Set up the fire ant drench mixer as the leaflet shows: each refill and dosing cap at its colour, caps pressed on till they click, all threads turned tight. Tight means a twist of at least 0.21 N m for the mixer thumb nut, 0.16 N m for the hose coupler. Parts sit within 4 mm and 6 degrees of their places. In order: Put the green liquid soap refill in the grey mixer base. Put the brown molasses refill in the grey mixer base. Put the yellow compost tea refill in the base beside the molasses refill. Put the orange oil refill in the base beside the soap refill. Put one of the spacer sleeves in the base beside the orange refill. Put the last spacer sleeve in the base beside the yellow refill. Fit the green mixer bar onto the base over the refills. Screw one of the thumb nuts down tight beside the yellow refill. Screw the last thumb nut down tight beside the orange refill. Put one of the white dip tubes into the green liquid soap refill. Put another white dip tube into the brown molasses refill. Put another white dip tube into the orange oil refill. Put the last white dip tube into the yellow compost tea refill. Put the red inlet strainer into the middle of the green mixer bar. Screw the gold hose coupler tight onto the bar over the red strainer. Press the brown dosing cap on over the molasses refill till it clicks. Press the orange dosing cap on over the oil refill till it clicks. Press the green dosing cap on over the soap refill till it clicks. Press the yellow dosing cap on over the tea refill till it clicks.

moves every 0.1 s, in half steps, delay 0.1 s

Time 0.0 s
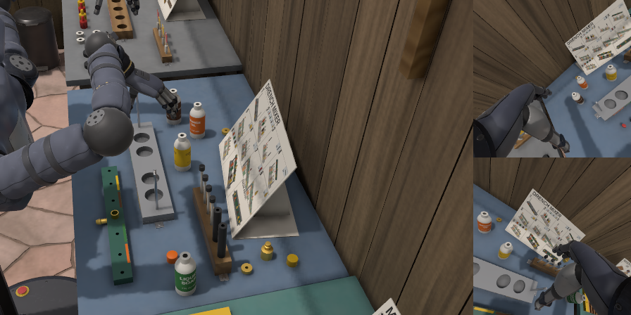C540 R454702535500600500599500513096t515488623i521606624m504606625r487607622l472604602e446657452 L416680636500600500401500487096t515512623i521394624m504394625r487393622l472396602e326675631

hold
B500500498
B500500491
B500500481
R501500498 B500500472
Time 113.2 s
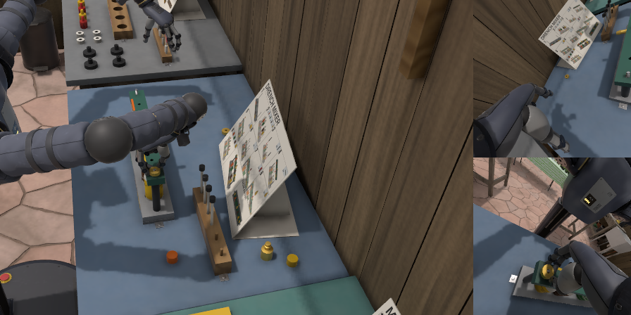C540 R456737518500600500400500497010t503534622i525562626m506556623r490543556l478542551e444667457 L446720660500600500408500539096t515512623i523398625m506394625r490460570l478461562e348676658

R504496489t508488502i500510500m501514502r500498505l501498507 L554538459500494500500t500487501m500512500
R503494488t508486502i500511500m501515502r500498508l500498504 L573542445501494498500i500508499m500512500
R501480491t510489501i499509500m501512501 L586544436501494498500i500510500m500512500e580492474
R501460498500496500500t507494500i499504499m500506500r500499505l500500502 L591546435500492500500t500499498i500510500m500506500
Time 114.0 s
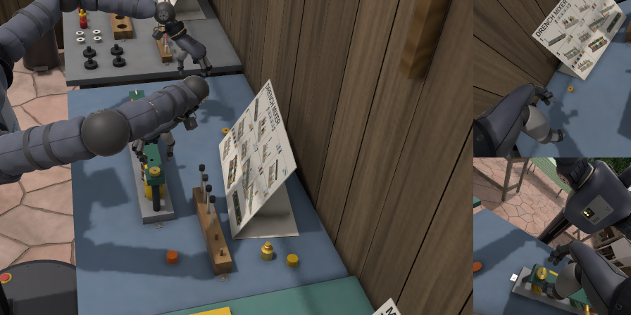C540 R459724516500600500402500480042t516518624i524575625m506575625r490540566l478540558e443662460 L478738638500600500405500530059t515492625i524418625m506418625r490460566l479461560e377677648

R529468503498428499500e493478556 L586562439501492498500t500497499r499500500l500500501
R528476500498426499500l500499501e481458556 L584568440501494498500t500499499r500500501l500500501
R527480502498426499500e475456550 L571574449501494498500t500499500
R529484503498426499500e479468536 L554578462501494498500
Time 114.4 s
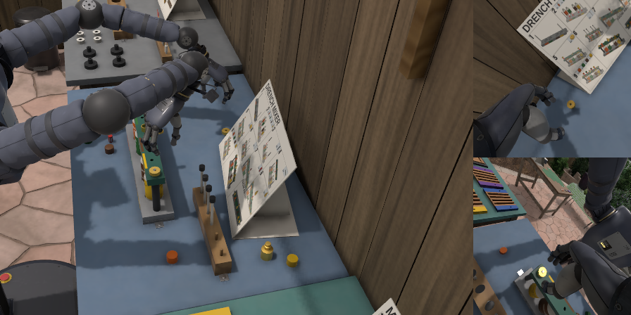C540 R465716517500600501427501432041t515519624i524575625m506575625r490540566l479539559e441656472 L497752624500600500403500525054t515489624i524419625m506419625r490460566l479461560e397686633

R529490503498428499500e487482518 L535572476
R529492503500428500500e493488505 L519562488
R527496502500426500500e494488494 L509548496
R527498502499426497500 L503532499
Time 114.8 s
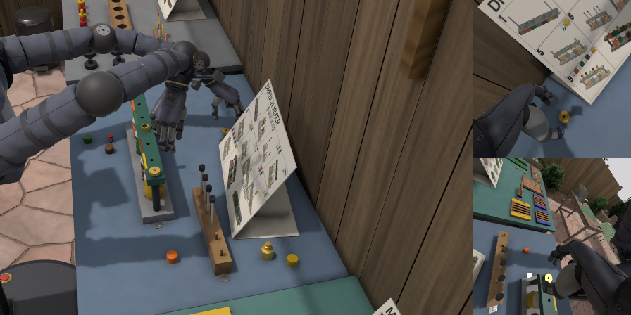C540 R472713518500600500475500403041t515519624i524575625m506575625r490540566l479539560e438651476 L506768618500600500403500522053t515487625i524419625m506419625r490460566l479461560e406699621

R527502502499428497500 L499516502
R526504503500428500500
R529508503500428500500
R529512503500428500500
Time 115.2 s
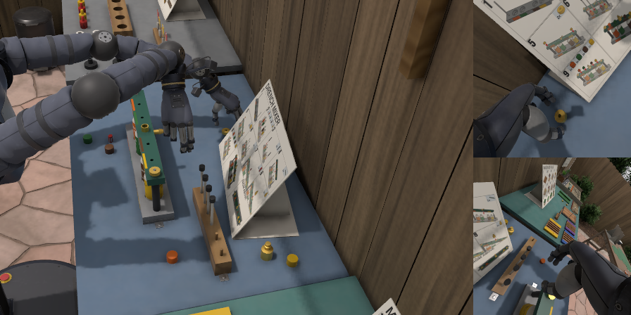C540 R478713518500600500531500405041t515519624i524575625m506575625r490540566l479539560e437650471 L506772618500600500403500522053t515487625i524419625m506419625r490460566l479461560e407702620

R527514502500428500500e497500454
R527518502501428498500
R527526502501428498500
R529534503500428500500
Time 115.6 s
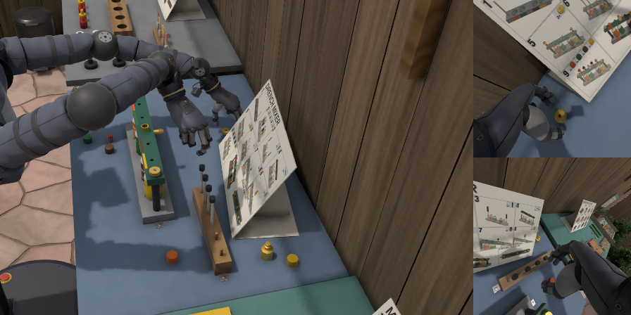C540 R484716519500600500577500436041t515519624i524575625m506575625r490540566l479539560e437650461 L506772618500600500403500522053t515487625i524419625m506419625r490460566l479461560e407702620

R527544502502432501500
R524556502502438501500
R518562501501454498500
R509564501501474498500e509528484
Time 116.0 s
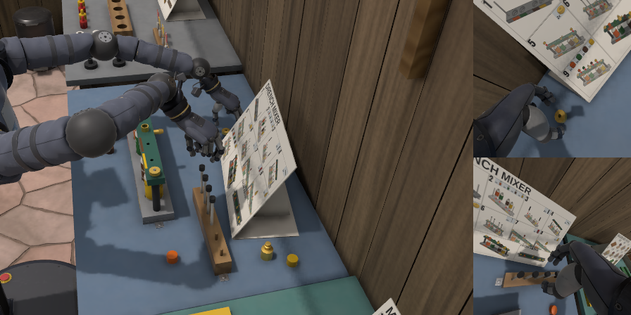C540 R490726519500600499599500483041t515519624i524575625m506575625r490540566l479539560e439658450 L506772618500600500403500522053t515487625i524419625m506419625r490460566l479461560e407702620

R503552499502490501500
R500534500
R498518499
hold
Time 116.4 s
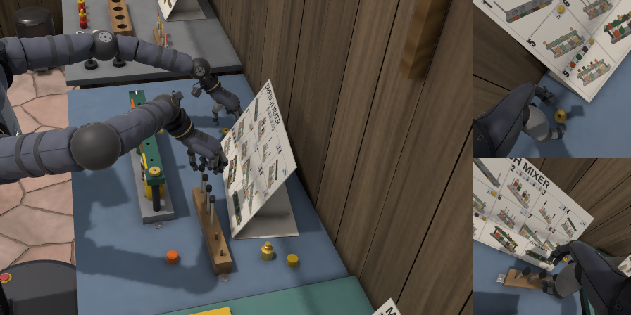C540 R492737520500600500600500495041t515519624i524575625m506575625r490540566l479539560e441663448 L506772618500600500403500522053t515487625i524419625m506419625r490460566l479461560e407702620

hold
L498514499t500498500i500503500m500503500
L498528499t500495500i500505500m500505500
L498530499i500505500m500505500
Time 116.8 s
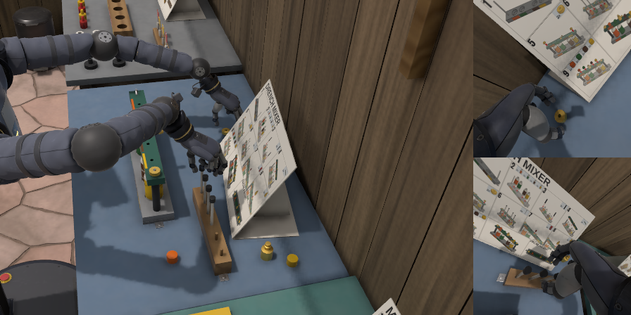C540 R491738519500600500600500495041t515519624i524575625m506575625r490540566l479539560e441663448 L506773618500600500403500522052t515487625i524420625m506419625r490460566l479461560e407703620

L498520499t500495500i500505500m500505500
L498510499t500496500i500505500m500505500
Lt500496500i500505500m500505500
R500500500 Lt500496500i500505500m500505500
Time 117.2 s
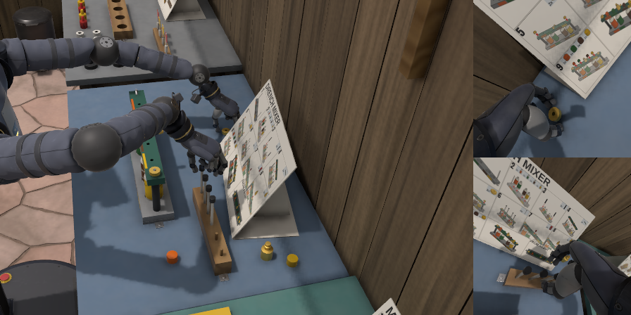C540 R491738519500600500600500495041t515519624i524575625m506575625r490540566l479539560e441663448 L505778618500600500403500522040t515481625i524426625m506426625r490460566l479461560e407706619

Lt500496500i500505500m500505500
Lt500495500i500505500m500505500
Lt499495500i500505500m500505500
Lt499495500i500505500m500505500
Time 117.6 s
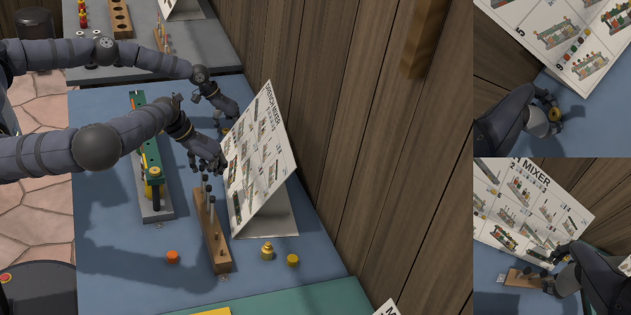C540 R491738519500600500600500495041t515519624i524575625m506575625r490540566l479539560e441663448 L506778618500600500403500522029t516477625i524433626m506433625r490460566l479461560e407706619

Lt500495500i500506500m500506500
Lt500496499i500502499m500502499
Lt501489497i499504498m500504497r500500498l500500498
L500496500t502483495i499506498m500506497r500500497l501500497
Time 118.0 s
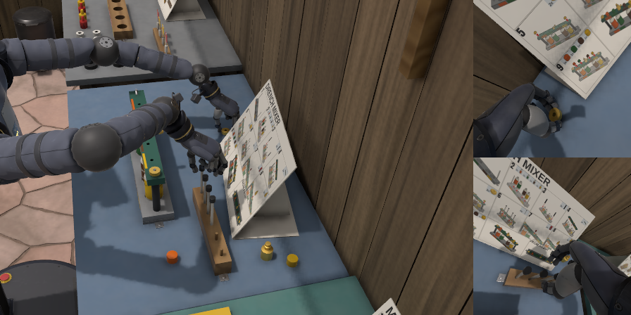C540 R491738519500600500600500495041t515519624i524575625m506575625r490540566l479539560e441663448 L506778618500600500403500522023t515475625i524437626m506436626r490460566l479461560e407706619

L497476501t502482495i499508498m500508497
L494450499i499509498m500509497r500500497l501499497
L480422498500502500500t501483495m500510496r500500497
L462404498500506500500r500500497l500500498e461406556
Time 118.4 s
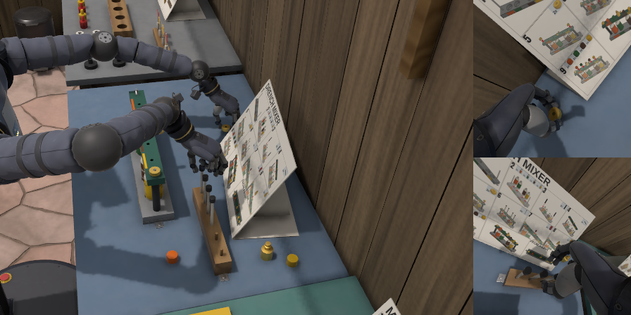C540 R492738519500600500600500495041t515519624i524575625m506575625r490540566l479539560e441663448 L505775618500600500403500522021t515472624i524436625m506435625r490460564l479461557e406702622

L439400497500508500500r500500497l500500498
L422406494499510502500
L411416494499512502500r500499497l500499498
L404426495499512502500e413448563
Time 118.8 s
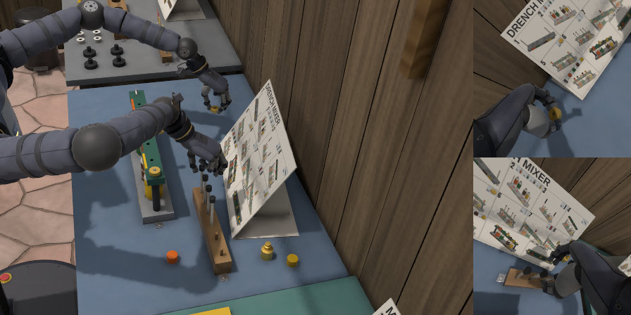C540 R491738519500600500600500495041t515519624i524575625m506575625r490540566l479539560e441663448 L493752617501600501404501528021t515472624i525437626m507436625r490460560l479460554e394681635

L399432495499514502500e409462558
L396436493499516502500r500499498l500499498e408470551
L391444492499516502500e405476544
L389450491499516502500e403496543
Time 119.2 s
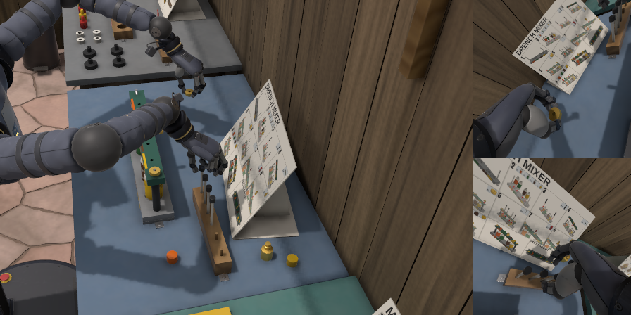C540 R491738520500600500600500495041t515519624i524575625m506575625r490540566l479539560e441663448 L471737616501600501407501538021t515472624i525437626m507436625r490459557l478459552e374671648

L389458491498516503500r499498499e404516542
L390464494498514503500
L402474494499514502500
L418484494501512503500
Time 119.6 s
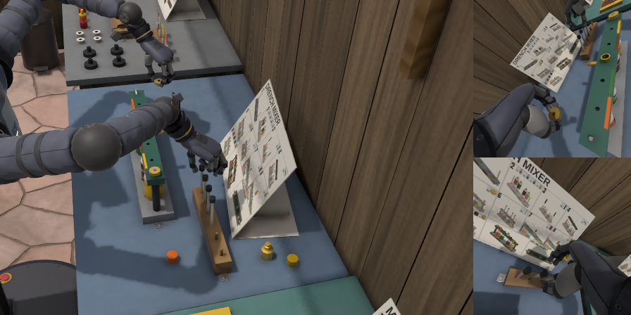C540 R491738520500600500600500495041t515519624i524575625m506575625r490540566l479539560e441663448 L447727614501600500412501548021t515472624i525437626m507436625r490457556l478458551e352673656

L439498494501510503500
L458512496
L479518500
L493518500499502502500
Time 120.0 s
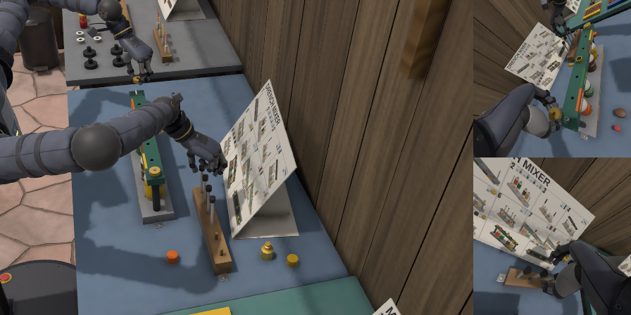C540 R491738519500600500600500495041t515519624i524575625m506575625r490540566l479539560e441663448 L432726613501600500416500554021t515472624i525437626m507436625r490457556l478458551e340678659

L500514500
L500508500
L500504500
hold
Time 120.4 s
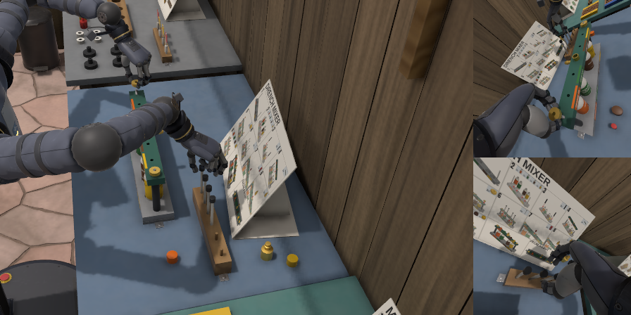C540 R491738519500600500600500495041t515519624i524575625m506575625r490540566l479539560e441663448 L431730613500600500416500554021t515472624i525437626m507436625r490457556l478458551e340679659

hold
hold
L500500500497500501500
L498504499492500502500
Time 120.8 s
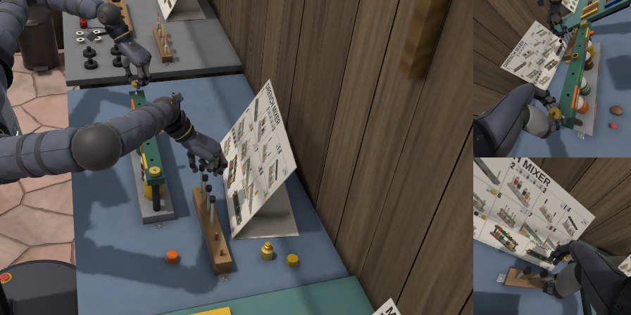C540 R491738520500600500600500495041t515519624i524575625m506575625r490540566l479539560e441663448 L431730613500600500416500554021t515472624i525437626m507436625r490457556l478458551e340679659

L498508499492500502500e497502501
L500510500e500500500
L500510500
L498510499
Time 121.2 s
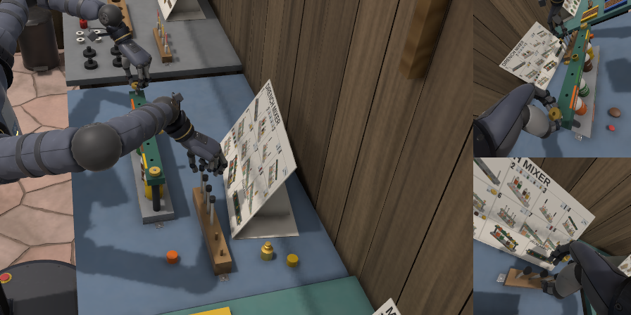C540 R491738520500600500600500495041t515519624i524575625m506575625r490540566l479539560e441663448 L431731613499600495416502554021t515472624i525437626m507436625r490457556l478458551e339680660

L498510499
L500508500
hold
hold
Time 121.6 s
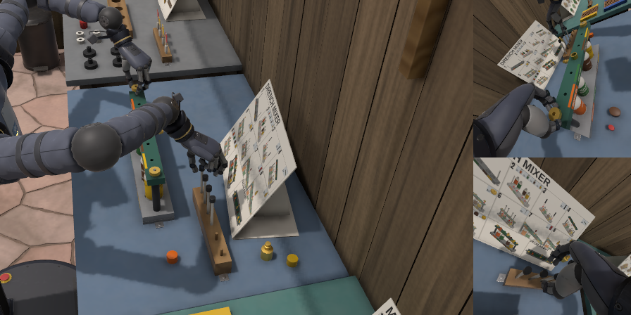C540 R491738520500600500600500495041t515519624i524575625m506575625r490540566l479539560e441663448 L431734613499600495416501554021t515472624i525437626m507436625r490457556l478458551e339681660

L500502500
L500508500500504500500
L500508500500522500500t502483495i498509497m499509497
L500506500500546500500
L500504500500564500500e540498495
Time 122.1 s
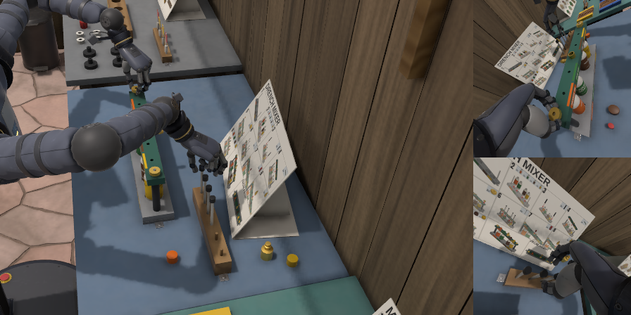C540 R491738519500600500600500495041t515519624i524575625m506575625r490540566l479539560e441663448 L431735613498600496420501560021t515472624i524437626m506436625r490457556l478458551e341681660

L500502500500576500500
L500498500500582500500
L500498500498576499500e566496485
L500498500498546499500
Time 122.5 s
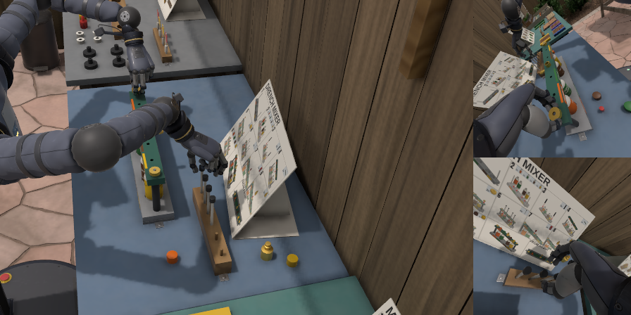C540 R492738519500600500600500495041t515519624i524575625m506575625r490540566l479539560e441663448 L431736613496600497464501593021t517472624i524436625m506436625r490457556l478458551e352681658

L498498499500516500500
Lt498483495i498510497
hold
L500500500500498500500t499487497i499507498m500506498
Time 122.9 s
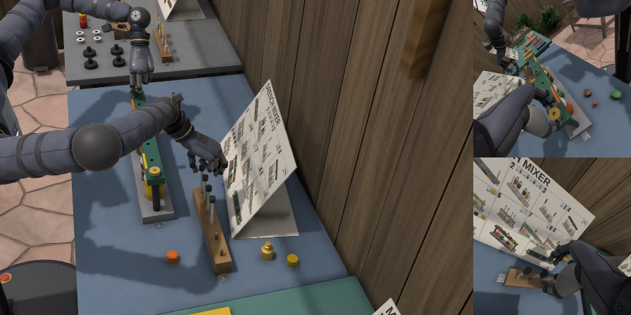C540 R491738520500600500600500495041t515519624i524575625m506575625r490540566l479539560e441663448 L431736613496600497484502599021t517472624i524437625m506436625r490457556l478458551e357681657

L500500500500484500500t500496499i500502499m500502499
L500500500502468501500t501501500i500499500m500499500
L500502500505460496500t501502500i500498500m500498500
L495502501507462492500t501503500i500497500m500497500
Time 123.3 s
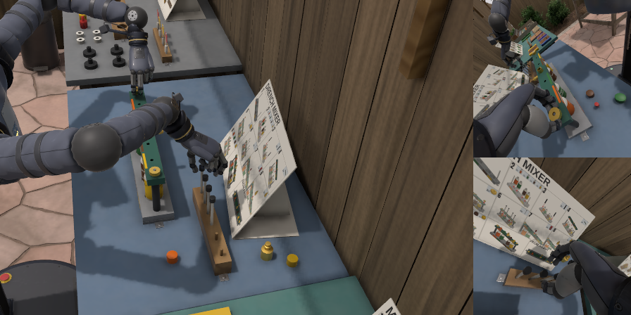C540 R491738519500600500600500495041t515519624i524575625m506575625r490540566l479539560e441663448 L431736612496600497475502597022t516473624i524436625m506435626r490457556l478458551e354681658

L464500509504478493500t501504500i500496500m500496500
L436502518501492498500t499510500i500487500m500488500r500502504l500501504
L441504530t499508500i499489500m501492498r500501504l500501503
L466504543t498505500i499493500r500502507l501502506e461508503
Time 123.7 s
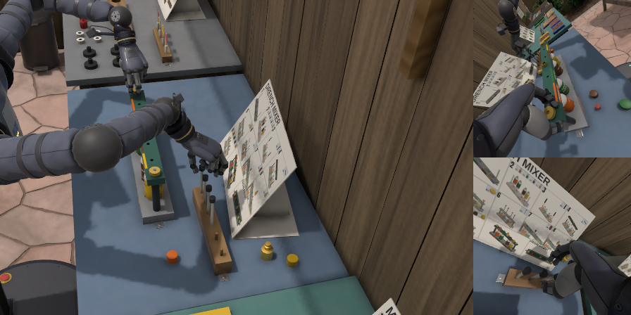C540 R492738519500600500600500495041t515519624i524575625m506575625r490540566l479539560e441663448 L425736614500600500455500589038t517479624i524429626m505421627r490458557l478459552e341684660

L503502550m501503498l500501503
L536500549m500506498r500500504l500500503
L562500536m498506499r500500502l500500502
L572504516m497501501r500500502
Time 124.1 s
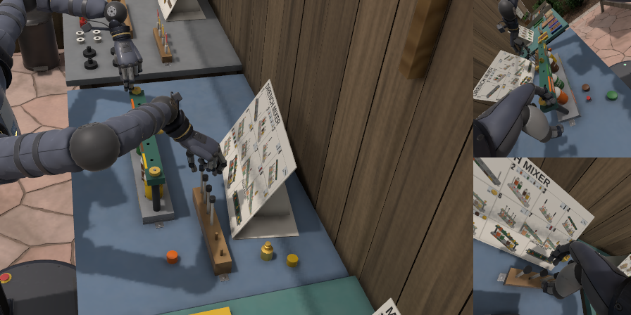C540 R491737519500600500600500495041t515519624i524575625m506575625r490540566l479539560e441663448 L422736623500600500455500589046t515484624i523422626m510422624r490459563l478460557e338684660

L552506486m499501501
L526502464m499500501r500500502l501500501
L490498453
L463498453i501498500e475498504
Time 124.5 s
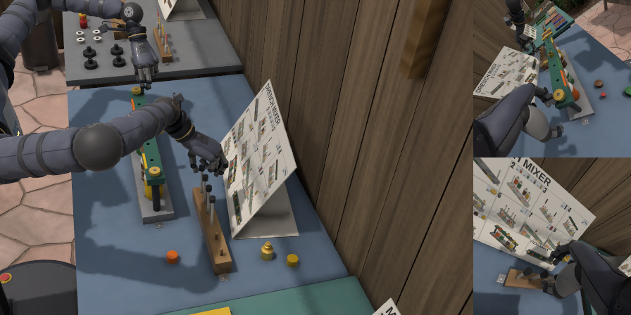C540 R492738520500600500600500495041t515519624i524575625m506575625r490540566l479539560e441663448 L434737622500600500455500589045t515484624i523424625m506423625r490459565l478461559e349682659

L441500466i502499500e455502506
L433500489i502503500e442514508
L445500515i501502500e448518507
R498498503 L469500537i500501500m501507499
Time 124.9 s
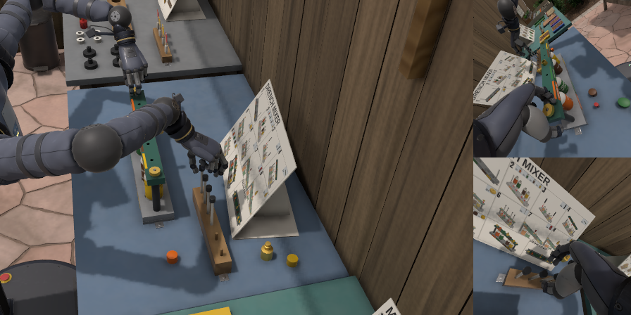C540 R492738519500600500600500495041t515519624i524575625m506575625r490540566l479539560e441663448 L424736615500600500454500589049t515484624i524421626m506417626r490459566l479460559e341683660

L507500548m500507499
R503502499 L538502545
L562502533m498503500
L566504513
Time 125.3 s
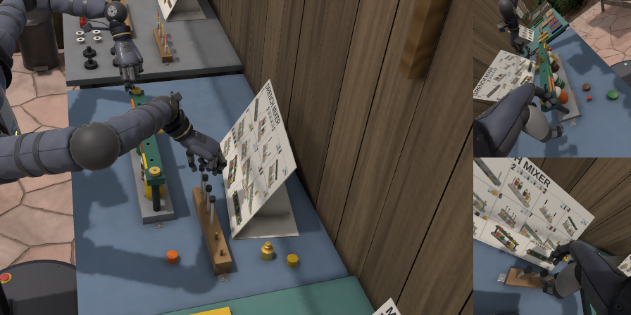C540 R491737520500600500600500495041t515519624i524575625m506575625r490540566l479539560e441663448 L423736624500600500455500589044t515484624i524422626m508427624r490459566l479460559e338684660

L551504488m499498501e552482491
L527502465i500495500m500497500e532486493
L493498452i500495500m500497500e501492498
L461498452e475500504
